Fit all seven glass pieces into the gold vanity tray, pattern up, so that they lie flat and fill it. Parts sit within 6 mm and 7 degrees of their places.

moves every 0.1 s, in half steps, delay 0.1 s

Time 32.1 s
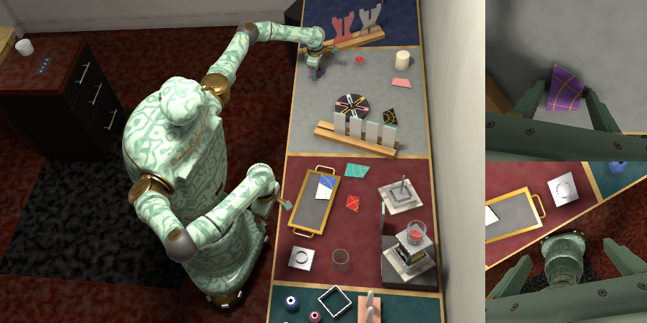C555 R465854435499600500457500410110e411800388 L516910643500600500466500406064e449830630

L498498502500498500478
hold
L498500500
hold
hold
hold
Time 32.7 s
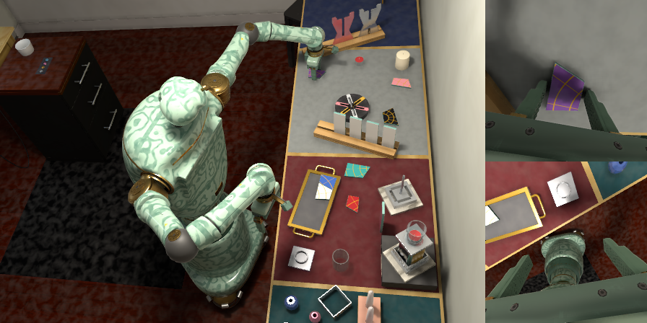C555 R465854435499600500457500410110e411800388 L516911643500600500467500406048e449830630

hold
L500498500500500500493
L500498500500500500504
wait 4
L498478498
L498454489
L493432468e469500512
L488422444e465498511
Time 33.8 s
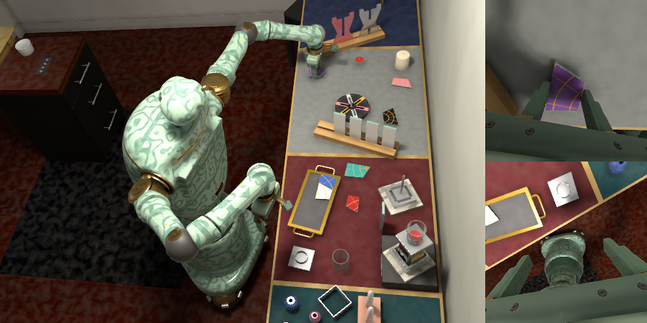C555 R465854435499600500457500410110e411800388 L516906642500600500467500406048e447830631

L485430419
L480446397498504502500
L478464385498512502500
L477478382500522502500
L475488382498534502500e513504497
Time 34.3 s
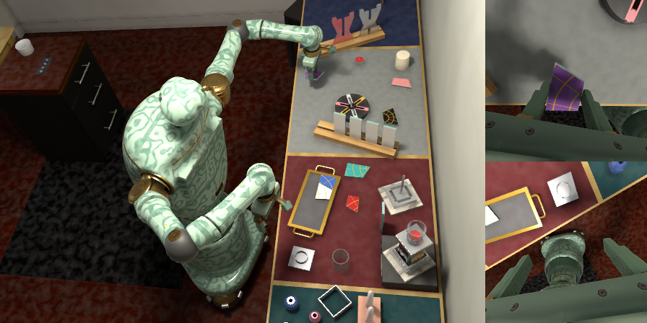C555 R465854435499600500457500410110e411800388 L511890619500600501463501407048e440828633

L475494380498540502500
L476496378498544500500
L478500376498544502500
L480500375498544502500
L482500377498544502500
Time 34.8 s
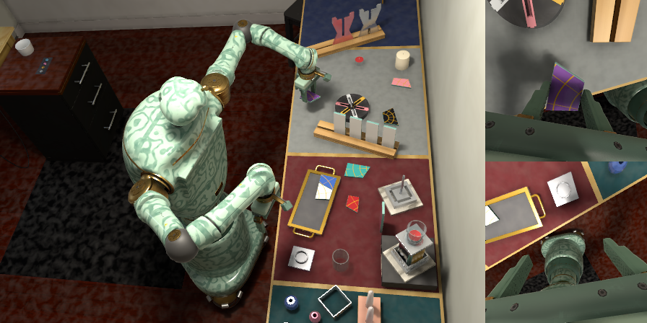C555 R465854435499600500457500410110e411800388 L505888586501600501432501427048e448828630

L486500378498546502500
L488500377498544502500
L492500377498544500500
L494500380498544500500e588508425
L496498380500544500500
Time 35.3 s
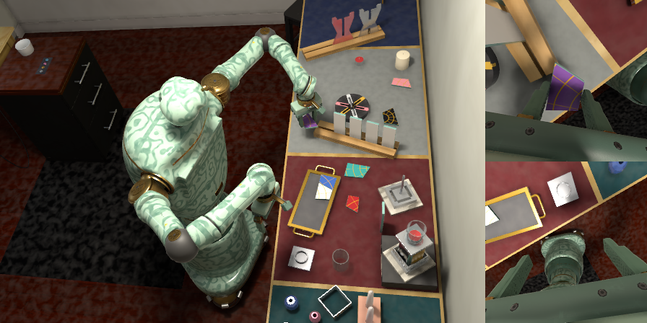C555 R465854435499600500457500410110e411800388 L502888553500600500408500461048e470832618

L500498379500542500500
L502500380498542500500
L506498380498544500500
L508498381498544500500
L510500379498542500500
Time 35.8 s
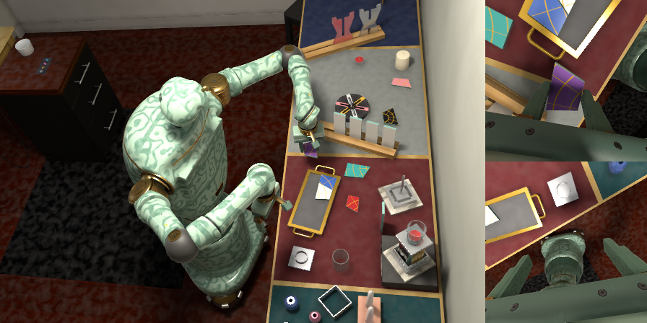C555 R465854435499600500457500410110e411800388 L502888519500600501400500502048e491834591

L512506380498540500500
L512510382498534500500
L512518382498522500500
L511528386498510500500
L509542404
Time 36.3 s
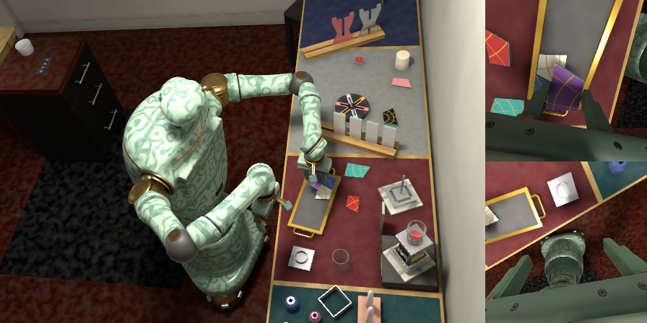C555 R465854435499600500457500410110e411800388 L505890486499600501406499535048e498838558

L508550428497500497500
L505544460
L503532486
L502518498
hold
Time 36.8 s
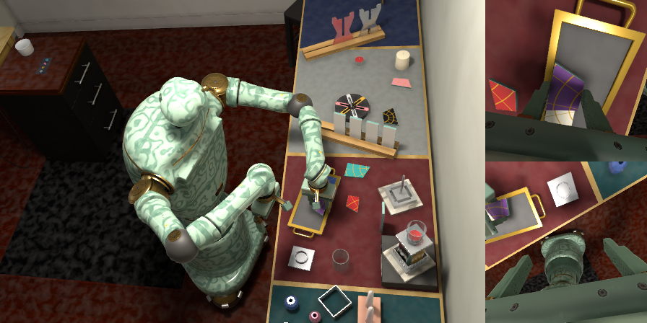C555 R465854435499600500457500410110e411800388 L506902469500600500407500536048e496845541

L500500500
hold
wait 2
L500500502
L500502502502498498500
L498504502503498497500
